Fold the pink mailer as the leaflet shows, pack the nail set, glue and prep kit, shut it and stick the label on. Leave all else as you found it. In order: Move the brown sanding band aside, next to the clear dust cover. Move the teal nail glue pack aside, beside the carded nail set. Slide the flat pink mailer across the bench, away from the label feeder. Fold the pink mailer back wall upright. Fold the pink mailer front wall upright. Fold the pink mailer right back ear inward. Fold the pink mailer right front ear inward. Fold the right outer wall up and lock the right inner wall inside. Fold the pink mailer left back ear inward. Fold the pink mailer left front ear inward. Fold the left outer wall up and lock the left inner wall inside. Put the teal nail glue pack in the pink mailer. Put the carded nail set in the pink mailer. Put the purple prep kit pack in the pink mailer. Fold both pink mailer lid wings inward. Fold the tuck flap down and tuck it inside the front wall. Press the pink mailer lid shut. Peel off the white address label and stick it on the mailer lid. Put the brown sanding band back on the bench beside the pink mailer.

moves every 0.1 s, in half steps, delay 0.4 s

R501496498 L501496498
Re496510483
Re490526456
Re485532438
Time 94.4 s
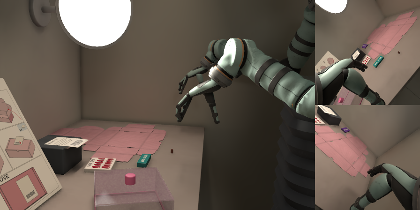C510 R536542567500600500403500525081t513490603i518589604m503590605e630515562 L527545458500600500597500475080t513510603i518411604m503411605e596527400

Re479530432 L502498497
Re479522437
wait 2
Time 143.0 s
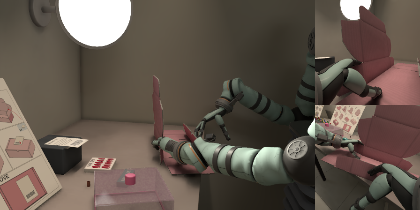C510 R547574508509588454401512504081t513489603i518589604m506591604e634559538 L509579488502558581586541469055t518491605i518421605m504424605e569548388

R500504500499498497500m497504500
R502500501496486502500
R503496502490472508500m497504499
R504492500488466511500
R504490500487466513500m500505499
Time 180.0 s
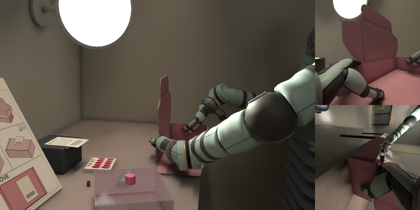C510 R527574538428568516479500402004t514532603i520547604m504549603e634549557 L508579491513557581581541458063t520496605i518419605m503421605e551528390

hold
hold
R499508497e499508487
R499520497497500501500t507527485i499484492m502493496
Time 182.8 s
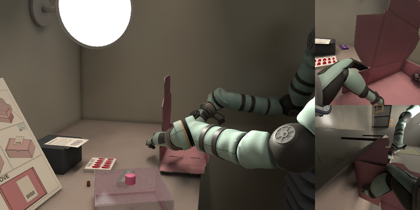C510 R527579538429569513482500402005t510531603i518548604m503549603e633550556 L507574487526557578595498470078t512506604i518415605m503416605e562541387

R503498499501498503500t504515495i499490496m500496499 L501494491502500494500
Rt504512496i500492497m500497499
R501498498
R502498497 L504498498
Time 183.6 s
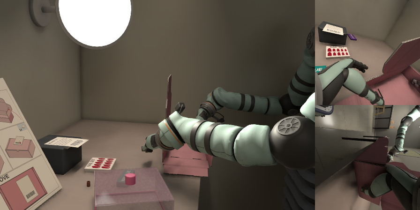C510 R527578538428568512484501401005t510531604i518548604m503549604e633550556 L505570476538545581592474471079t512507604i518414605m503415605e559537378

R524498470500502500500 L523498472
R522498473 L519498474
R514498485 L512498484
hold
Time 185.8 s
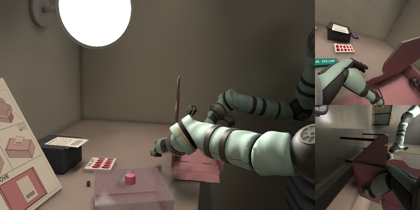C510 R534578529429568517477500403005t510531604i518548604m503549604e641553551 L512570467539545581592474470079t512507604i518414605m503415605e564537368

R500498500e495532440
Re491538418
Rt503514495m501496499e486534410
R501496498502502501500t503516494i499491497e478528408
Rt503513496i499493498e466532379
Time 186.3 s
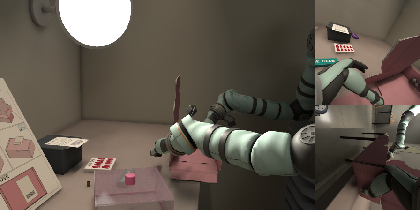C510 R534578529429568517476500403005t510531604i518548604m503549604e641555548 L512570467539545581592474470079t512507604i518414605m503415605e564537368

Rt503515495i499491497m500496498e463518398
Rt504518493i499489496m500495498e469506430
R503498499500500500500t504519492i499489495
Rt504514494i499492496m500496498
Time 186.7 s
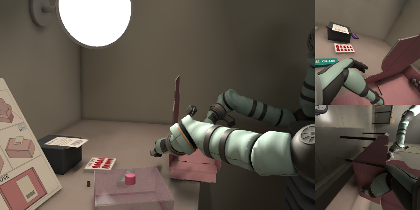C510 R534578529429568517476500403005t510531604i518548604m504549604e636563524 L512570467539545581592474470079t512507604i518414605m503415605e564537368

Rt503512496i499493497
hold
Rt503511496i499494498m500497499
R501496498500496500500t501505499i500497499m500499500
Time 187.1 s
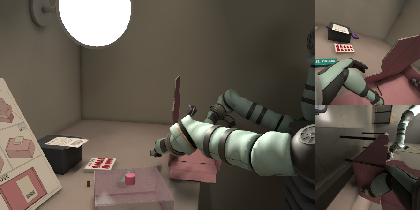C510 R534578529429568517476500403004t510531604i518547605m504549604e633564516 L512570466539545581592474470079t512507604i518414605m503415605e564537368

R501494498500492500500t500500499i500501500m500501500e498500522
R500494500500490500500t500499500m500501500e501498532
R502494501500490500500t500499500i500502500m500502500e502496534
R503492499499490502500t500498500i500502500m500503500e502494534
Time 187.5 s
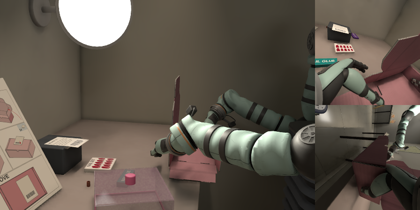C510 R534578529429568517477500403005t510531604i518548604m504549604e633564516 L512570467539545581592474470079t512507604i518414605m503415605e564537368

R503492499500490500500t500500499i500501500m500501500e501494536
R497468498499494487500t501493500i500507500m500507500e486484567
R490438496496498473500t502491501i500509501m500508501e461470594
R492436495495500466500
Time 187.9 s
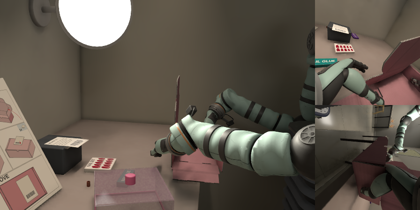C510 R534578529428568512484500401009t510528604i518550605m504551604e633563524 L512570467539545581592474470079t512507604i518414605m503415605e564537368

R495448490498502463500t502495500i500505500
R495462485498502463500m500502500
R496472483499504464500
R497480479499504464500
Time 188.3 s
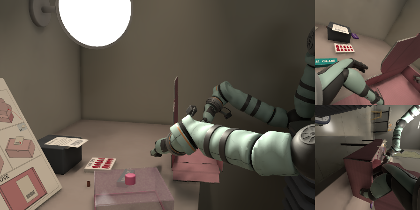C510 R533569528437577508487500401023t511522604i518557605m504558605e627558540 L512570467539545581592474470079t512507604i518414605m503415605e564537368

R498488477499504464500e443464523
R496500469501504469500e449476505
R495514459499502476500e460490489
R495534449500500486500
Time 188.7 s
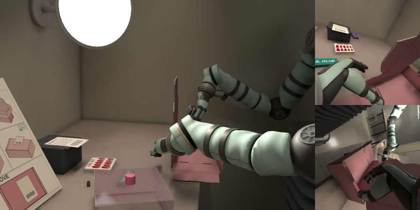C510 R533563526459591509485503401029t512519604i518560605m504560605e617551549 L512570467539545581592474470079t512507604i518414605m503415605e564537368

R494550442
R496552447
R498550463499500502500
R500546478
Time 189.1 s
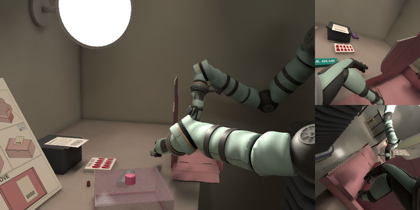C510 R532565517483598510484507402030t512518604i518560605m504561605e606547549 L512570467539545581592474470079t512507604i518414605m503415605e564537368

R501538491e509516475
R502522497
R503512502
hold
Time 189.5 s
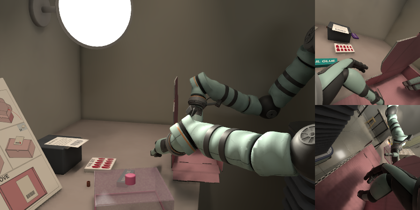C510 R531578507484598510484507401030t512518604i518560605m504561605e607552541 L512570466539545581592474470079t512507604i518414605m503415605e564537368

Ri500504502
Lt500502499i500498499m500498500
Ri501506502 L507494504489496495500t501504499i500497499m500496500
Ri501506502 L512492508477488488500m500496500
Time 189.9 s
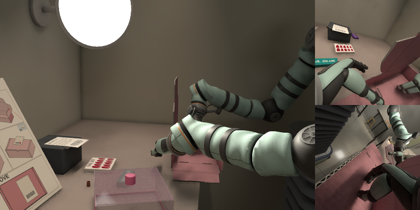C510 R531581506483598509484506401028t512518604i517558604m504561605e608553539 L512570466539545581592474470079t512507604i518414605m503415605e564537368

Ri501507502 L511492509472484484500
Ri501507503 L511492509472484484500
Ri501508503 L511492509472482484500
L513492509472482484500
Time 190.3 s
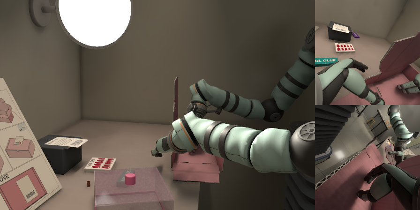C510 R531581506483598508484506401028t512518604i517558604m504561605e608553539 L513570467538550578592467477080t513510603i518413605m503411605e561534368

Ri502509502 L519492507474484486500
Ri502510501 L523492505475488487500
L534492503485492490500
Ri502511501 L547496501
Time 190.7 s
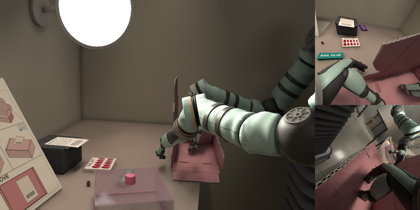C510 R531580506483598508484505401028t512518604i517558606m504561605e607553539 L516569468534562571589454497080t513511603i518411604m503411605e556530371

L551500509498500499500
Ri501511501 L551500521
L542502534
Ri501512501 L532504547
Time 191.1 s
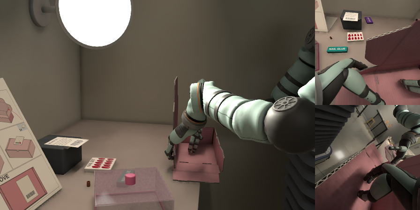C510 R531580506483598508485505401029t512518604i518558605m504561605e607553539 L522568469534567566585449509080t513511603i518411604m503410605e554528373

Ri502512502 L516504553
Ri502512502 L499504554
Ri502513502 L484502554
L473500549
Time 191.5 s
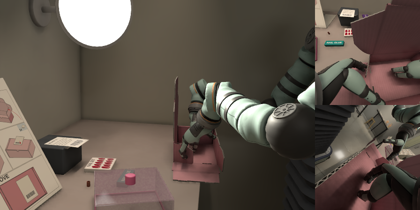C510 R531580506483598508484506401029t512518604i518559605m504561605e607553539 L532569476534568565585449509080t513511603i518410604m503410605e555531377

L479498529
L492498509
Ri501513502
hold
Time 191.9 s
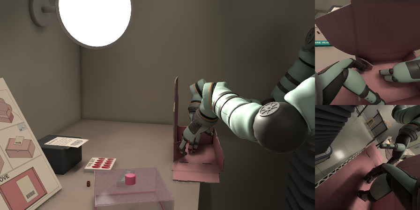C510 R531580507483598508484505401029t512518604i518560605m504561605e607553539 L529570488534568565585448509080t513511603i517412604m503410605e553532389

hold
Ri502514501 Li500499500
L498498499m501499500
L496498500
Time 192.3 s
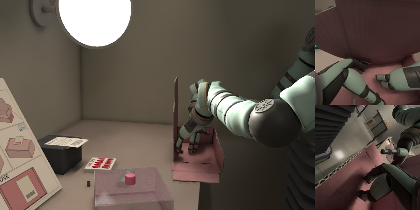C510 R531580507483598508484505401029t512518604i517559606m504561605e607553540 L529570489534568565585448509080t513511603i518412604m503411605e553531390

Ri502514501
hold
Ri502515500
hold
Ri502515501 L506496487
L523492460499504502500
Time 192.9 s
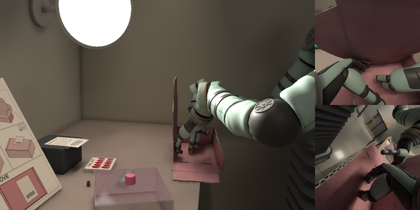C510 R531580507483598508484505401029t512518604i518560606m504561605e607553540 L528570489534568566585448509080t513511603i518411604m503411606e553531390

L531484444497510505500
L523476448494522510500
L515470458491530513500
L518466461490532515500
L530468460489532517500
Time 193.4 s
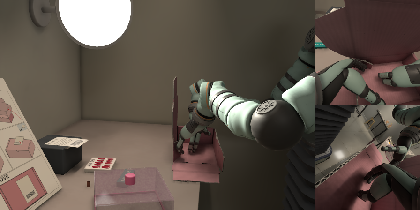C510 R531580507483598508485505401030t512518604i518561605m504561605e607553540 L531569483534569564586450508080t513511603i518411604m504410605e554531383

L553474453491532518500
L573478449493530519500
L583488451495524516500
L585502459495518511500
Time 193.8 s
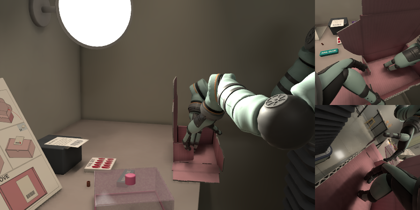C510 R531580507483598508484505401030t512518604i518560605m504561605e607553540 L536563473538577552591460492080t513511603i518411604m504410605e552525374

Ri502515501 L579518472
L561534482
Ri502516501 L527546491
L492544497
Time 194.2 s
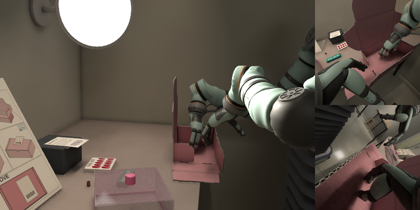C510 R531580507483598508484505401030t512518604i518560605m504561605e607553540 L552560462536584540593472475080t513511603i518411604m504410605e556525364

L464528496
L449512498
L444502509m499500500
L447498520m499500500
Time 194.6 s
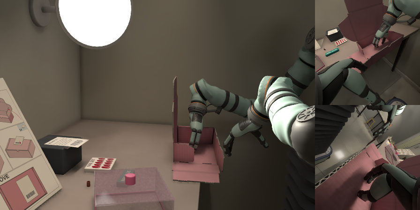C510 R531580507483598508484505401030t512518604i518560605m504561605e607553540 L562568459536585538592473473080t513511603i518411604m504410605e562531361

L455498533
L465502544e476498544
Ri502516502 L481502552
L498502556i501498499
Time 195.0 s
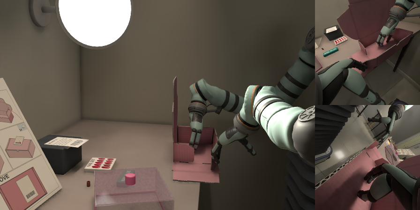C510 R531580507483598508484506401030t512518604i518560605m504561605e607553540 L551571460537585538592472473080t513511603i518412604m503410605e559528363

L513502554i501498499
Ri501517501 L525502549
L539502544
L536502533
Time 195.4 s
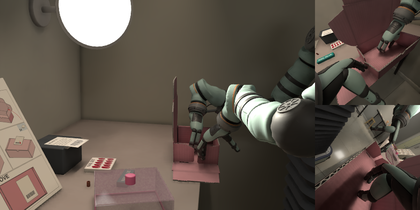C510 R531580507483598508484505401030t512518604i518560606m504561605e607552540 L545572470537585538592472473080t513511603i517412604m503410605e554529374

Ri502517500 L521500516
Ri502517500
hold
Ri502517500 Li500501500
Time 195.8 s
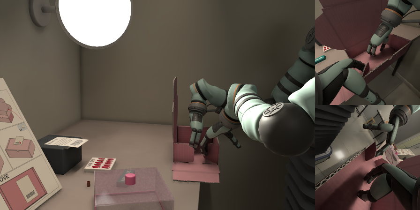C510 R531580507483598508485505401030t512518604i517560606m504561605e607552540 L551572481537585538592472473080t513511603i518410603m503410605e555533384

R501514498 Li500502500
L487496480i500503501
L466494450t500498501i500508503m500502500
L465490432502500501500i500510503
L479490429505502503500i500503502
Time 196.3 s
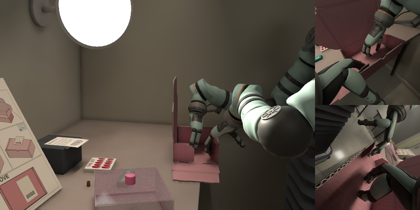C510 R531580507483598508485505401030t512518604i518560606m504561605e607552540 L553573482536585538592472473080t513511603i518410603m503410605e555534384

L490492441512506510500i500497499
L495496456520510517500i500495499
L495498466525514521500
L494500472528514520500
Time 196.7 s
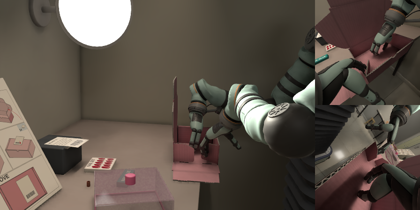C510 R531580507483598508485505401030t512518604i518561605m504561605e607552540 L547571471536585539593474473080t513509604i518418606m503412605e556530371

L493502474528514520500
L492502476527514522500
L492502476527512522500
L493502477528512520500t500499500m500501500
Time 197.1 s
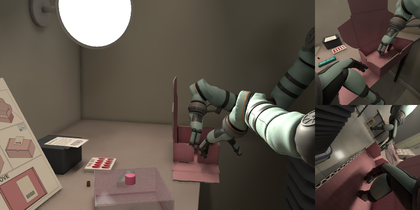C510 R531580507483598508484505401030t512518604i518560605m504561605e607552540 L545571462529582550592491462080t513509604i518413605m503412605e565531356

L498502477529512518500
L502506478530510517500
L510514480531504510500
L522520481534498503500
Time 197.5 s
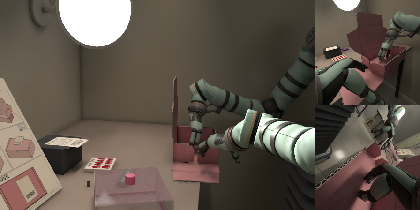C510 R531580507483598508485505401030t512518604i518560605m504561605e607552540 L543571457521575563587515453080t513509604i518413605m503412605e574531347

Ri502518501 L529524481537494498500
L531526482538492496500
L531530482537492498500
L532532480535492497500t499499501i500501501m500501500
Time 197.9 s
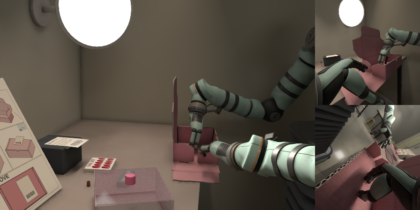C510 R531580507483598508485506401030t512518604i518560605m504561605e607552540 L545573453518560578582534454080t513508604i518413605m503413605e585536344

L535538470532490494500
L537546460528484494500
L530536467519486496500
L514514485
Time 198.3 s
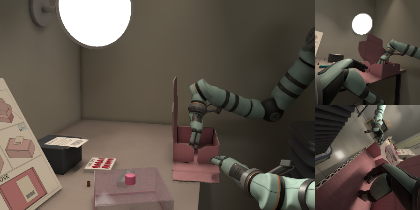C510 R531580507483598508484506401030t512518604i518560605m504561605e607552540 L551579449514536592585544470080t513508604i518413605m503413605e600546346

L502502497501498498500
hold
hold
hold
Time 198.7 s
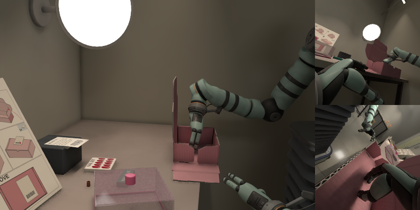C510 R531580507483598508484506401030t512518604i518560605m504561605e607552540 L558587442506519598588545486080t512507604i518414605m503414605e610550349

L489514502498496499500i500501500
L478530505497494498500t500495501i500504501m500502500
L469524508497496498500t500499500i500502500
L462510507t500495501i500504501
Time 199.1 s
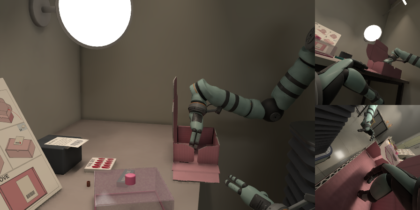C510 R531580507483598508484506401030t512518604i518560605m504561605e607552540 L558587442506519598589544487080t512507604i518414605m503414605e611550349

L458502506t500488501i500508501m500504500
L457494508499498502500t500499500i500501500m500503500
L470470507500500512500t500501500m500501500
Ri502519500 L486446507500504522500t500496500i500502500m500503500e495494492
